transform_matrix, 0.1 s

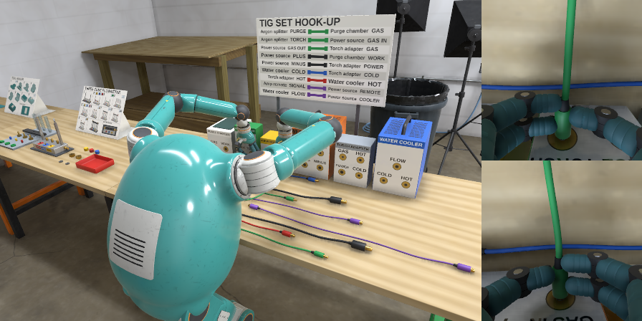R 578 -78 53, 6 1 -100, -1 100 1, 7, tips 0 -15 131, 12 8 131, -12 10 131. L 578 118 49, 14 0 -99, 2 100 0, 7, tips 0 15 129, 12 -8 130, -12 -11 131. Base. Camera -649 -679 762, 74 51 -44, 54 -84 -7
right matrix: -0.998 -0.014 0.065 0.578 -0.014 1.000 0.009 -0.078 -0.065 0.009 -0.998 0.053; gripper: 0.007; thumb: 0.000 -0.015 0.131; index: 0.012 0.008 0.131; middle: -0.012 0.010 0.131
left matrix: -0.990 0.025 0.142 0.578 0.024 1.000 -0.004 0.118 -0.142 0.000 -0.990 0.049; gripper: 0.007; thumb: 0.000 0.015 0.129; index: 0.012 -0.008 0.130; middle: -0.012 -0.011 0.131
base: 0.000 0.000 0.000

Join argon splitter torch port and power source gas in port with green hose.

right matrix: -0.996 -0.015 0.083 0.592 -0.014 1.000 0.012 -0.078 -0.083 0.011 -0.996 0.054; gripper: 0.000; thumb: 0.000 0.004 0.118; index: 0.012 -0.005 0.122; middle: -0.012 -0.006 0.120
left matrix: -0.989 0.024 0.146 0.591 0.023 1.000 -0.005 0.118 -0.146 -0.002 -0.989 0.050; gripper: 0.000; thumb: 0.000 -0.002 0.118; index: 0.012 0.005 0.121; middle: -0.012 0.004 0.121
